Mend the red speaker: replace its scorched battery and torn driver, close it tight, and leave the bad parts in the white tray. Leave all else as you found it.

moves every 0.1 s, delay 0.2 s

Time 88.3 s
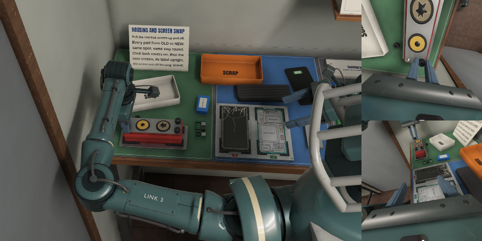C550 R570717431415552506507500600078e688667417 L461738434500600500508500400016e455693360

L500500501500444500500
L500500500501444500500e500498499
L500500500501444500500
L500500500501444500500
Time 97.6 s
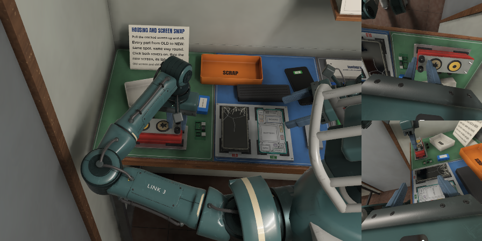C550 R570717431415552506507500600078e688667416 L497734431500600500402500520025e457693369

L500509500
L500506500
L500503500
hold
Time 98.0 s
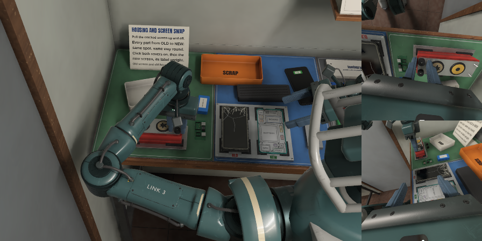C550 R570717431415552506507500600078e688667416 L497738431500600500402500521025e457694368

hold
L500500500500500500475
hold
hold
hold
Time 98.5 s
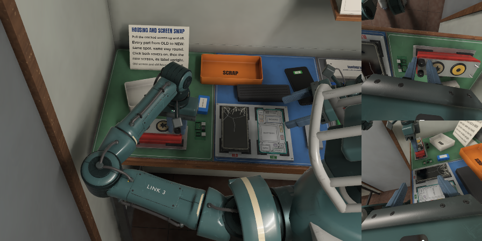C550 R570717431415552506507500600078e688667416 L497739431500600500402500521019e457694368

hold
hold
L500500500500477500500e500496499
L500500500500454500500
L500500500500445500500
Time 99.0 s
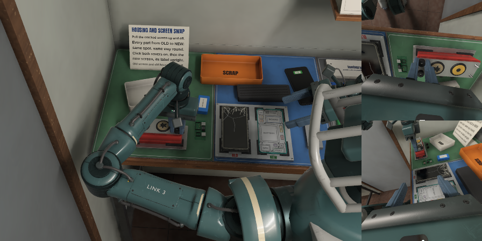C550 R570717431415552506507500600078e688667416 L497739431500600500401500517016e457693368

L500500500500444499500
L500500500500444499500
L500500500500444499500e500497499
L500500500500444499500
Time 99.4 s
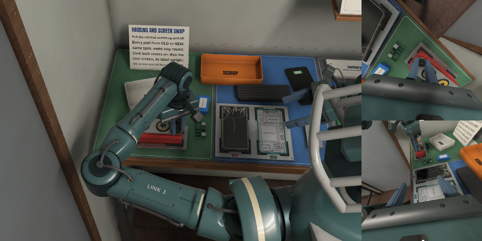C550 R570717431415552506507500600078e688667416 L497738431500600500420500440016e457693368

L500500500501444499500
L500500500501444500500
L500500501500444499500e500496499
L500500501500445499500
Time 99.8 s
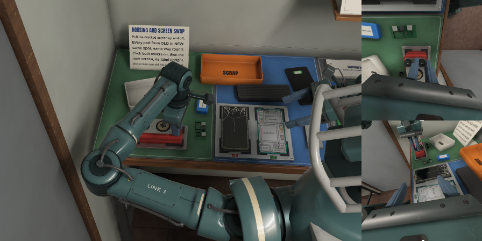C550 R570717431415552506507500600078e688667416 L497738431500600500491500400016e457693368

L500500500501444500500
L500500500501444500500
L500500500500444500500
L500500500500444500500e500496499
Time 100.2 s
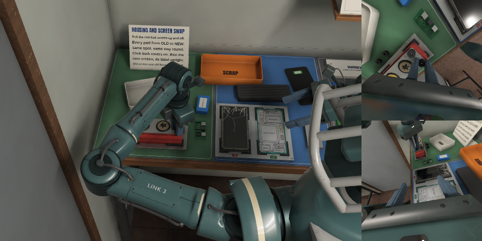C550 R570717431415552506507500600078e688667416 L497738431500600500568500427016e457692368

L500500500501444500500
L500500500501445500500
L500500500500444500500
L500500500500444500500
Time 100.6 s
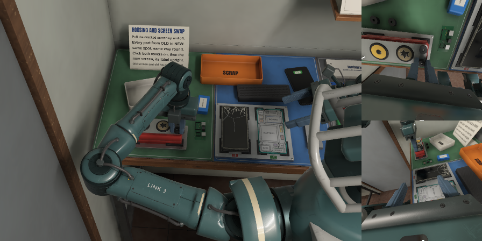C550 R570717431415552506507500600078e688667416 L497738431500600500600500501016e457691368

L500500500501444500500e500497499
L500500500501444500500
L500500500501444500500
L500500500500444500500e501497501
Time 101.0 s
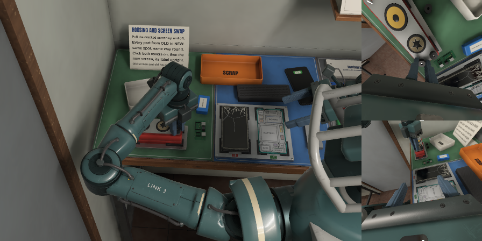C550 R570717431415552506507500600078e688667416 L497738431500600500566500575016e457691368

L500500500500444500500
L500500500501445500500
L500500500501448500500
L500500500501467500500
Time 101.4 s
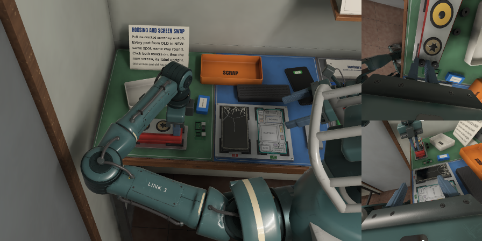C550 R570717431415552506507500600078e688667416 L497738431500600499489501599016e457690368

hold
hold
hold
L500500501500523500510e500497499
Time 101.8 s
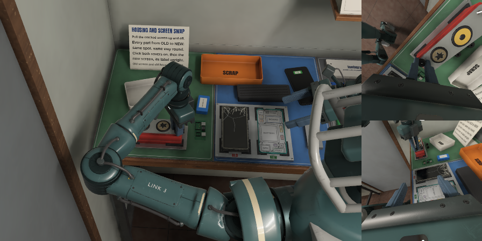C550 R570717431415552506507500600078e688667416 L497738431500600500451500587016e457690368

L500500501500546500505
L500500500500556500500
L500500499500555501500
L500500500500556501500e500499500
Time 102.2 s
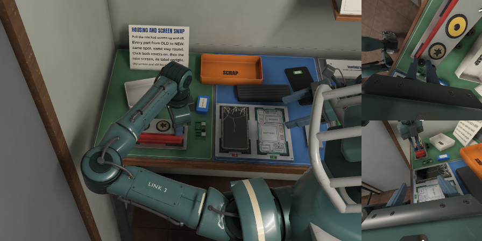C550 R570717431415552506507500600078e688667416 L497738432500600500493500600021e457690368

L500500501500556500500
L500500500500555500500
L499500500500555500500
L500500500500556500500
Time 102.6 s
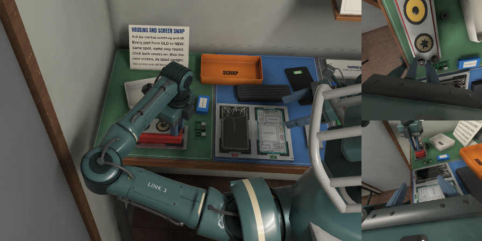C550 R570717431414551506507500600078e688667416 L497738431500600500569500572021e457691368

L500500500500557501500e500500500
L500500500500556501500
L500500500500555500500
L500501500499555500500e500500500
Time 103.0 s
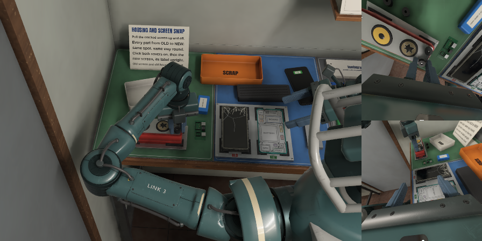C550 R570717431415552506507500600078e688667416 L496738431500600501600500496021e457691368

L500500500500556501500
L501499500500556501500
L500500500500556501500
L500500500500556500500e500500500
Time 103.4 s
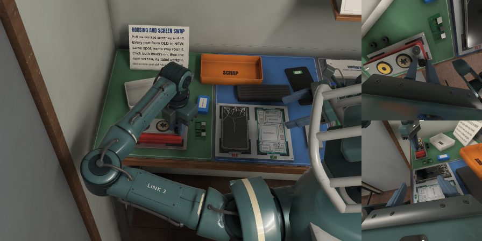C550 R570717431415552506507500600078e688667416 L497738431500600500565500424021e457692368

L500500500500556500500
L500500500500556501500
L500501500500556501500
L500500500500555500500e500500500
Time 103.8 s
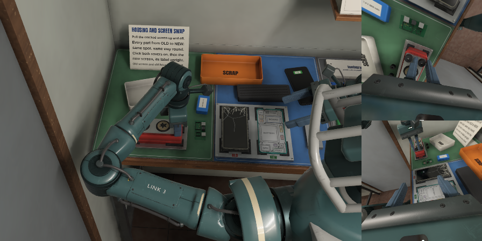C550 R570717431415552506507500600078e688667416 L497738431500600500486500401021e457693368

L500500500500555500500
L500500500500556501500
L500500500500556501500
L500500500500556500500e500498499
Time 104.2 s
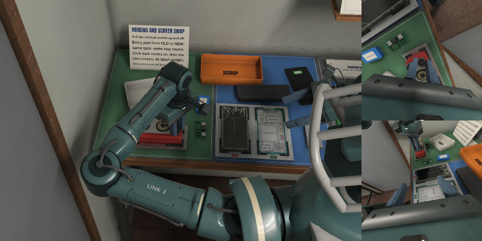C550 R570717431415552506507500600078e688667417 L497738431500600500418500443021e457693368

L500500500500552500500
L500499500500532501500
L500500500500507501490
L500500500500479500500
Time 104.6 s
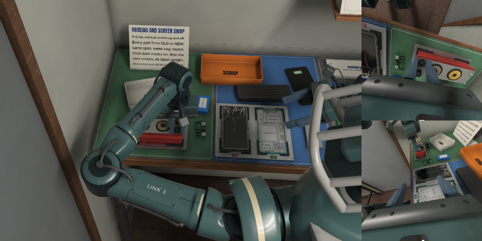C550 R570717431415552506507500600078e688667416 L497738431500600500401500517021e457693368

L500500500500456499500
L500500500500446499500
L500500500500444499500e500497499
L500500500500444499500
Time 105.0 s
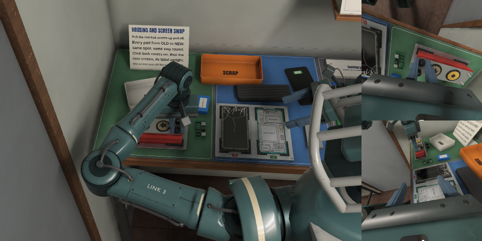C550 R570717431415552506507500600078e688667416 L497738431500600500403500477017e457693369

L500500500500444500490
L500500500500444500500
L500500500501444500500e500498499
L500500500501444500500
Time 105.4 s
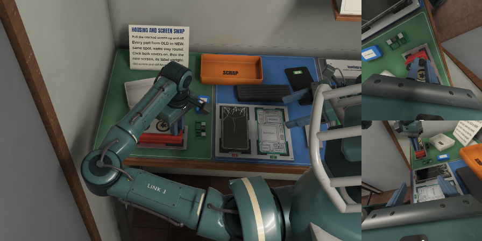C550 R570717431415552506507500600078e688667416 L497738431500600499451500413016e457693368

L500500500501445499500
L500500501500445499500e500497499
L500500501500444500500
L500500500501444500500
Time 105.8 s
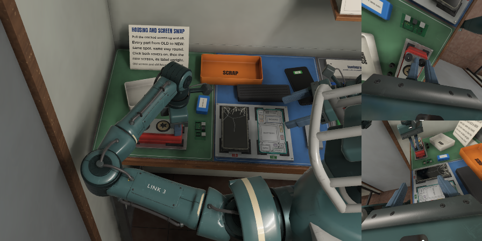C550 R570717431415552506507500600078e688667416 L497738431500600500532500405016e457692368

L500500500501444500500
L500500500500444500500e500496499
L500500501500444500500
L500500500501444500500
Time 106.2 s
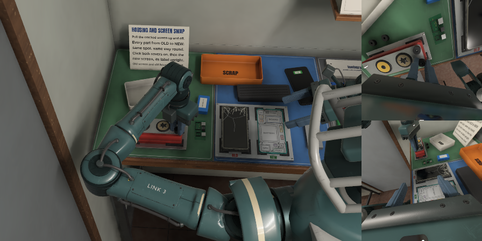C550 R570717431415552506507500600078e688667416 L497738431500600500592500460016e457691368

L500500500501445500500
L500500500501444500500
L500500501501444500500e500496499
L500500501501444500500
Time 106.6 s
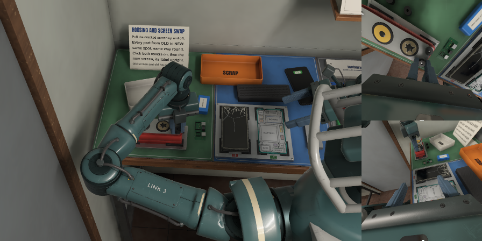C550 R570717431415552506507500600078e688667416 L497738431500600500591500542016e457691368

L500500500501444500500
L499500500501444499500
L499500500501444499500
L500500500501444500500e500497499
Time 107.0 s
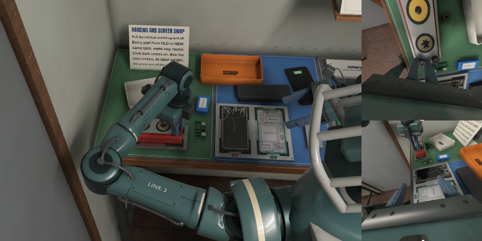C550 R570717431415552506507500600078e688667416 L497738431500600500530500595016e457690368

L500500500500448500500
L500500500500467500500
L500500500500488500500
hold
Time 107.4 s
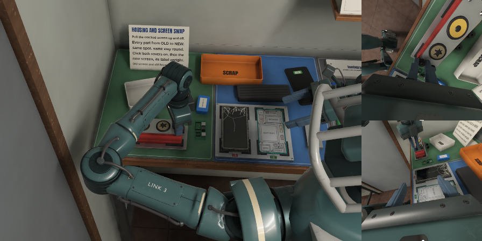C550 R570717431415552506507500600078e688667416 L497738431500600499455500589016e457690368

hold
L500500500501524500510
L500500500501547500505
L500500500500555500500e500498499
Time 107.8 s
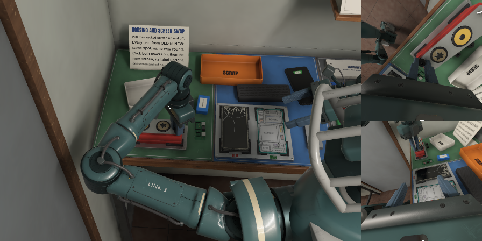C550 R570717431415552506507500600078e688667416 L497738431500600499454500589016e457690368

L500500500500555501500
L500500501500556501500
L500501500500556500500
L500500500500556500500
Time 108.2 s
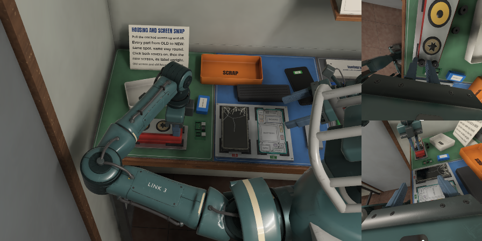C550 R570717431415552506507500600078e688667416 L497738431500600500534500594021e457690368

L500500500500556501500e500500500
L500500500500556501500
L500499500500556501500
L500500500499555500500
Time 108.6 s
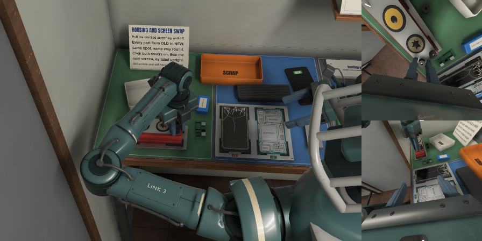C550 R570717431415552506507500600078e688667416 L497738431500600501593500538021e457691368

L500500500499555500500e500499500
L500500500500556501500
L500500500500556501500
L500500500500556500500
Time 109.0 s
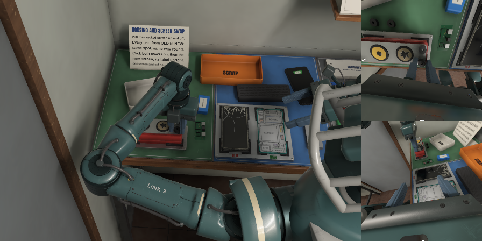C550 R570717431415552506507500600078e688667416 L497738431500600500590500457021e457691368

L500500500500556500500
L500500500500556501500e500499500
L500500500500556501500
L500500500500556500500
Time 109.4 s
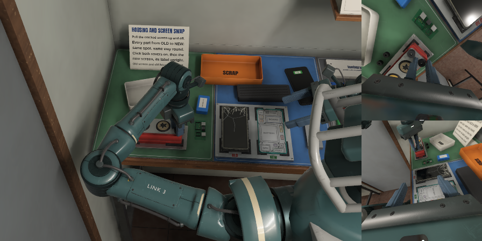C550 R570717431415552506507500600078e688667416 L497738431500600500528500404021e457692368

L500500500499556500500
L500500500500556501500e500500500
L500500500500555501500
L500500500500556500500
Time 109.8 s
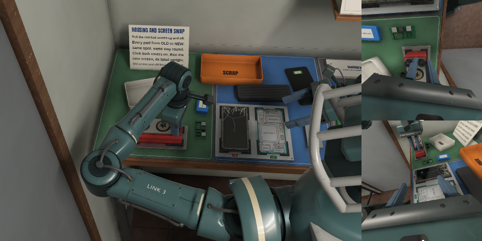C550 R570717431415552506507500600078e688667417 L497738431500600499447500415021e457693368

L500500500500556500500
L500500500500556500500e500500500
L500500500500552501500
L500500500500532501500
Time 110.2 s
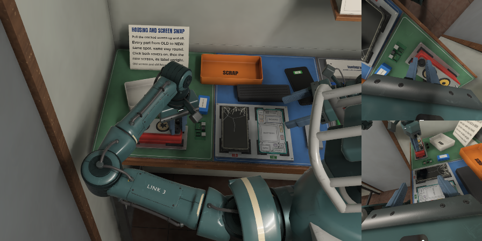C550 R570717431415552506507500600078e688667416 L497738431500600500402500482021e457694368

L500501500500508500490
L500500500500479499500
L500500500500456499500e500497499
L500500500500445500500
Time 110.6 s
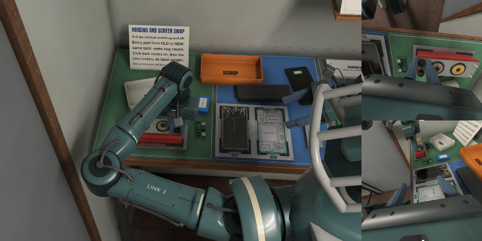C550 R570717431415552506507500600078e688667417 L497738431500600500401500515021e457694368

L500499500500444500500
L500500500500445500500
L500500500500444500500e500496499
L500500500500444499500
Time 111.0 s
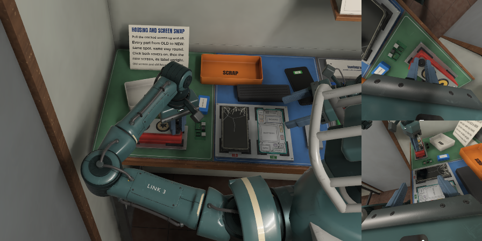C550 R570717431415552506507500600078e688667417 L497738431500600500420500440017e457693368

L500500500501444499500
L500500500501444500490
L500500500500445500500
L500500500500444500500e501496501
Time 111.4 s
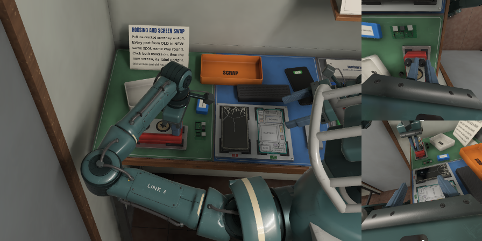C550 R570717431415552506507500600078e688667416 L497738431500600500491500400016e457692368

L500500500500444500500
L500500500501445500500
L500500500501445500500
L500500500501444500500e500497499
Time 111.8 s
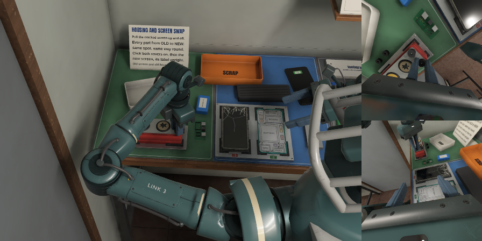C550 R570717431415552506507500600078e688667416 L497738431500600500568500427016e457692368

L500500500501443500500
L500500501501444500500
L500500501500445500500
L500500500500445500500e500496499
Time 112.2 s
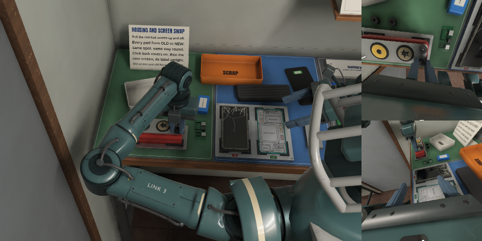C550 R570717431415552506507500600078e688667416 L497738431500600500600500502016e457691368

L500500500501444500500
L500500500501444499500
L500500500501444499500
L500500500501444499500
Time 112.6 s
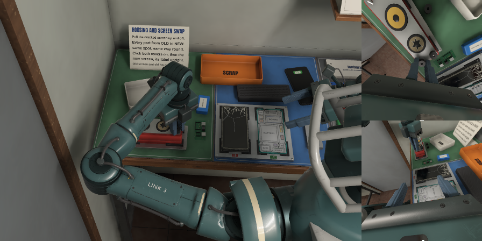C550 R570717431415552506507500600078e688667416 L497738431500600500566500575016e457690368

L500500500500444500500e500496499
L500500500500444500500
L500500500501448500500
L500500500501467500500
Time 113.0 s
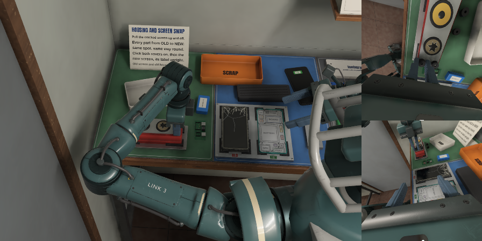C550 R570717431415552506507500600078e688667416 L497738431500600499489501599016e457689368

L500500500501488500500
hold
L500500500500500500500
hold
